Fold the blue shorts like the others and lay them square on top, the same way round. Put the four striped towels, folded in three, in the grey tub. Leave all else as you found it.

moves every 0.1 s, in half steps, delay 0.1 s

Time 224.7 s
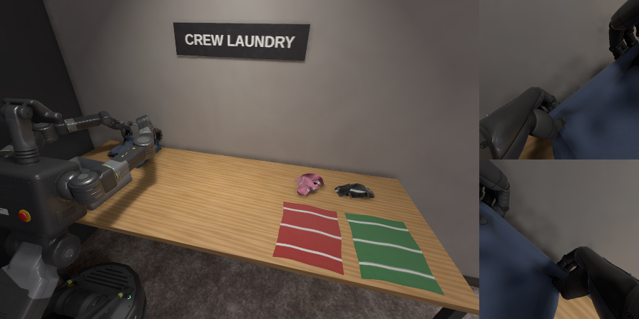C530 R357666592497600506508495600004t517542622i523562626m503560625r487556621l473556609e385626491 L309666602505600504470505405003t517457622i521438626m504440625r487444622l472443609e245618518

Rm501490496 Lt502474487
hold
R501498498498500499500 L498500499499500502500l501501500
R500502500497500500500t502528486i497479492 L500502500496500502500t502474486r500502500
R500504503494500500500 L500506503494500500500
R499508504493500502500 L500508503493500502500
R499508504493500502500i497478491l500499500 L499508504493500502500
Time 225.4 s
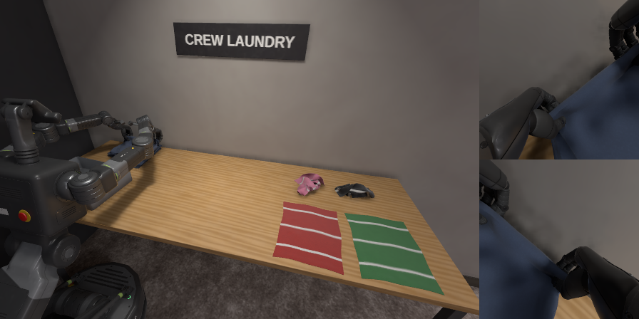C530 R357667593497600503508497600004t518542622i523562626m504560625r487556621l473556609e382626492 L309666602504600502470503405003t517456622i521438626m504440625r487444622l473444609e247619518

R500508503493500502500t502528485 L499508504493500502500
R502508501493500502500 L500510503493500502500
R503506500 L499508502
hold
hold
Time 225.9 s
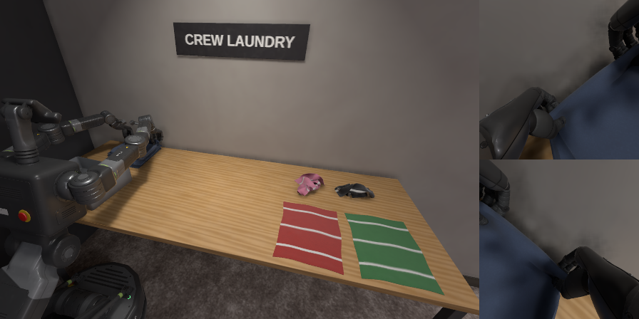C530 R357669594495600497508503600004t517542622i521562626m504560625r487556621l473555609e373625494 L309669604503600496470497405003t517456622i521438626m504440625r487444623l473444609e253621519

R501498496498500499500
hold
L497500497500500500500
hold
hold
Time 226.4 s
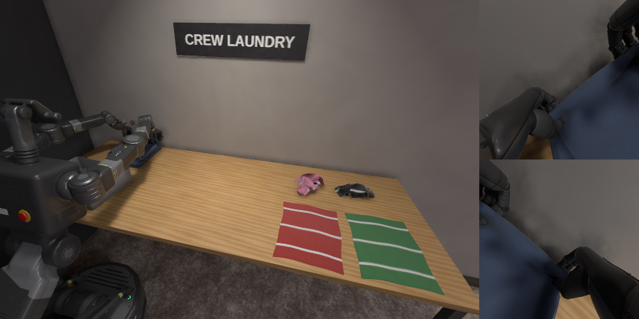C530 R357669595496600497508504600004t517542622i520562626m504560625r487556621l473555609e371625494 L309669604503600496469497405003t517456622i521438626m504440625r487444623l473444609e253621519

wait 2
Rt501523489i500480493m501491497r501497499 Lt501479490i499519493m500509496
Rt500517493i500484495m500493498r501498499 Lt500484493i499516495m500508497
Rt500516494i499485495 Lt500486494i499515495m501507497
Rt499509497i498489497m500496498r500500499l500502500 Lt499493497i499511496m501505498r501500499l499498500
Rt498499500i499495498m500499499r500502500l500505500 Lt498504501i499506498m500502499r501497499l500495500
Rt498494501i500498499m500500499r500503500l500506500 L500498497t497508502i500503499m500501500r500496499l500494500
Rt497493501r500503501 Lt497508502r500496500
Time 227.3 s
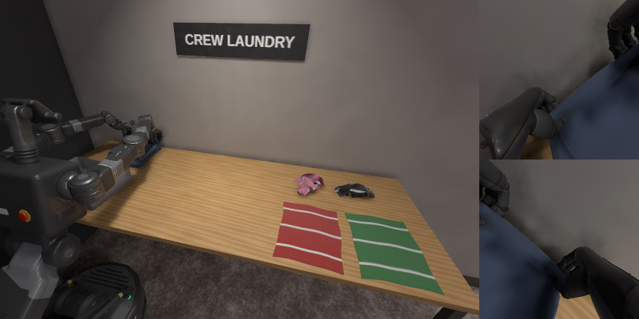C530 R357669595496600497508504600005t517540623i521561626m504560626r488557621l473556609e371625494 L309669604503600496469497405004t517458622i521438626m504440626r487444622l472443609e253621519

Rt497495501 Lt497507502r500498500
Rt497494501i500501500m501502500r500503500l500503500 Lt498509501i500500499m500498499r500497500l500497500
Rt497494500i500501499 Lm500497499
Ri500502499m501502500 Lt498507500i499499500
hold
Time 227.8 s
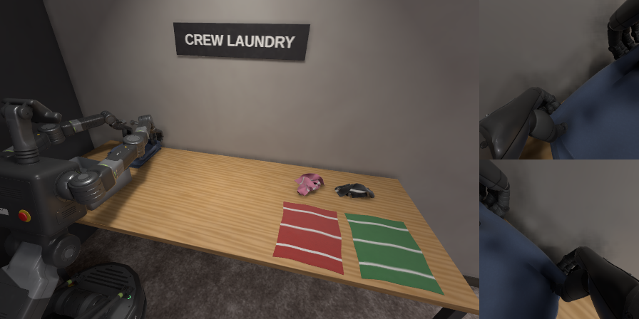C530 R357669595496600497508504600014t515532625i521561626m504561625r488561622l473563609e371625494 L309669604503600496470497405014t515468625i522439625m504440625r487438622l473437609e253621519

Rt499495500i500503500m500503500r500503500l500503500 Lt499506500i499497500m500497500r500497500l500497500
R500496494t499496500m499502500 L498496496t499505500
Rt499494500i500504501m499504500r500505500l500505500 Lt499507500i500495500m500496501r500495500l500495500
R500494494t499495500 L500494497r500497500
Rt500493500i500505500m500505500r500505500l500505500 Lt499507500i501496500m500495500r500496500l500495500
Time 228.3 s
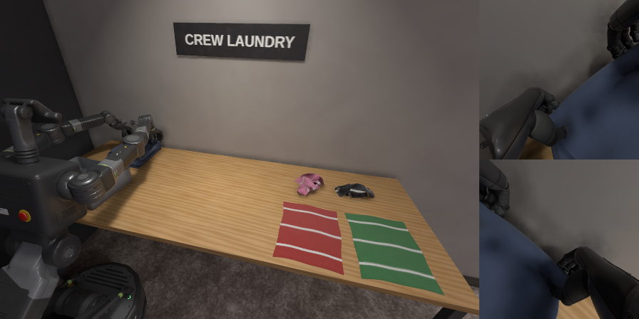C530 R357668595496600497508504600024t514526624i521565625m504565625r488566622l473567609e371625494 L309668604503600496470497405025t515475624i520435625m504435625r487434622l473432609e253621519

R501494493i500503500 L501494496r500497500
R501490493t500494500i500504500m500504500r500504500l500504500 L500490494t500506500i500496500m500496500r500496500l500496500
R501476493503500500500t500496500l500503500 L498476493
R498458487t501495500i500504500m500504500r500504500l500504500 L498458490503500500500t501505500i500496500m500496500r500496500l500496500
R499436480506500500500t501499500 L499434483506500500500t501500500m500497500
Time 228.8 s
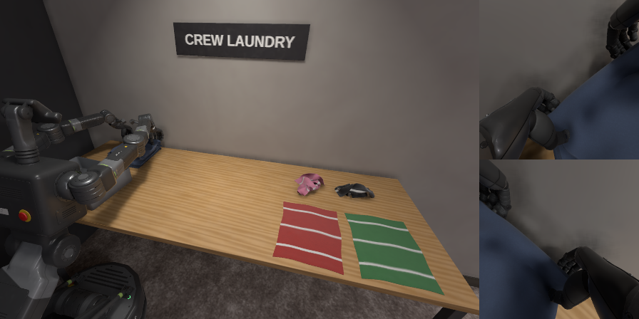C530 R357666595496600497508503600038t514519624i521571626m504571625r488572622l473573609e373624494 L309666604503600496470497405039t514482624i521429625m504429625r487429622l473426609e253620519

R500424476506502500500i500503500m500503500r500503500l500503500 L497424479506500500500i500497500m500497500r500497500l500497500e482460493
R500430473t500502500 L495430475t500497500e485462492
R499442470500500500500t500501500i500502500m500502500r500502500l500502500 L491442474t500499500i500498500m500498500r500498500l500498500e485468492
R503454466498500499500 L487452473
R509454460t500498500i500502500m500502500r500502500l500502500 L478454467499500502500t500502500i500498500m500498500r500498500l500498500
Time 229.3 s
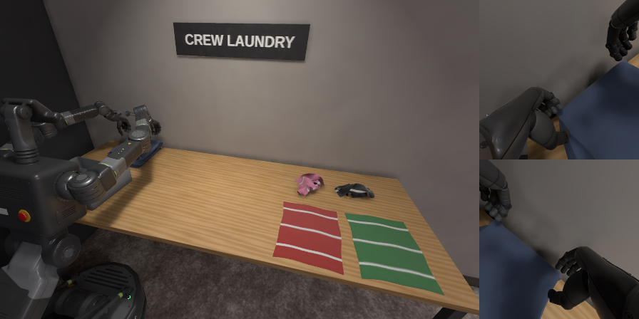C530 R356650589497600500509500600042t515518624i521575626m504575625r488576622l472577609e382617491 L307650599503600499470500405042t515482624i521425625m504425625r487425622l473422609e247611517

R514458451496502499500 L473456461497500503500
R520458443493502499500t500498500i500502500m500502500r500502500l500502500 L467456455496500505500t500502500i500498500m500498500r500498500l500498500
R523462437493502499500l500502500 L463462452493500505500
R524468436493502499500t500498500i500502500m500502500r500502500l500502500 L460470452493500505500t500502500i500498500m500498500r500498500l500498500
R523476440493502499500 L462476456493500505500
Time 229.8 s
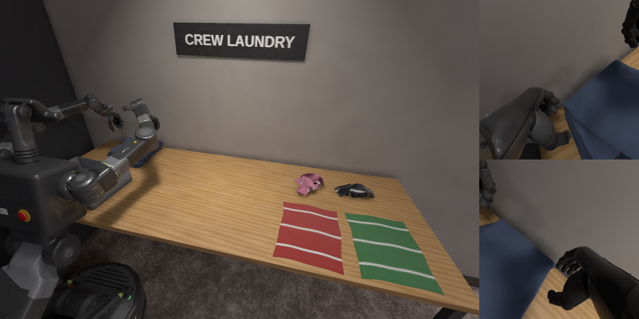C530 R360640577498600497510503599047t515516624i521578625m504578625r488578622l472580609e395611486 L300640589500600496470497405047t515484624i521422625m504422625r487422622l472420609e236604513

R521482449493502499500l500501500 L466482463495498503500
R516488461493502499500 L475488471495498503500m500499500r500499500
R510492474 L484492478
R505496486
L498496496
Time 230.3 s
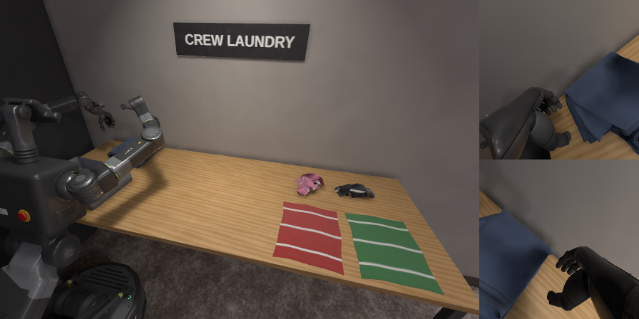C530 R365636565499600492512508599050t515515624i521579625m504579625r488579622l472582609e403609481 L292636581497600492471492405050t515485624i521421625m504421625r487420622l472419609e227602510

hold
hold
R498500490 L499500489e494498498
R497504479503500500500 L500504479504502498500e485496492
R496510468507500498500 L499508467507502498500
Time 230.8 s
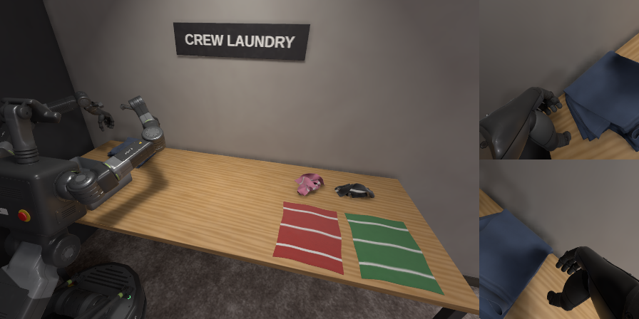C530 R365636564499600492512508599050t515515624i521579625m504579625r488579622l472582609e404609480 L292636579498600492471492405050t515485624i521421625m504421625r487420622l472419609e226602510

R493514459508498499500 L500514457507502498500
R490516451511498499500 L499516449511502496500
R489520443513498501500 L499520441512502495500
R489522437514498499500 L498522435512502495500
R489522437513498498500 L498520435511502496500
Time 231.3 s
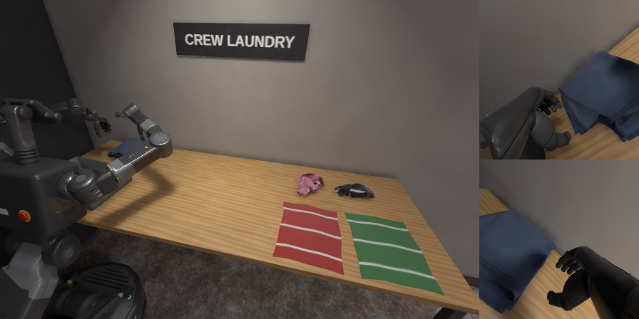C530 R362641552500600502511498599050t515515624i521579625m504579625r488579622l472582609e414612474 L291641567501600502469502405050t515485624i521421625m504421625r487420622l472419609e215603506

R487522438511496499500 L500522436511502496500
R489522440511496499500 L500522436511502496500e465508480
R487522438511498499500 L500524436511502496500e469508481
R487522438511498499500 L500520436512504495500e472508481
R489522445511498499500 L498520445511502496500
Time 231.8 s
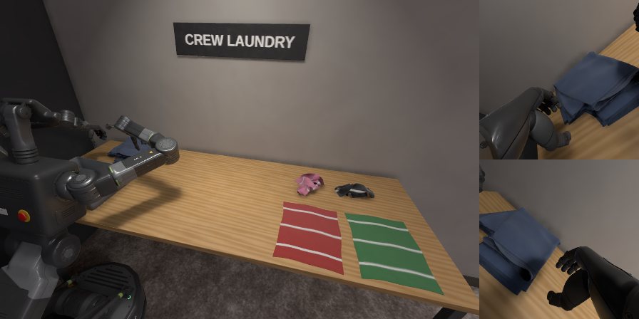C530 R359647537501599514509486599050t515515624i521579625m504579625r488579622l472582609e423616466 L291647551505599513467514406050t515485624i521421625m504421625r487420622l472419609e205606500

R493516457510498498500 L500514455508502497500
R495512466506498500500 L499512465504502498500
R495508475503498500500 L500508473504502498500
R496502486503500500500
hold
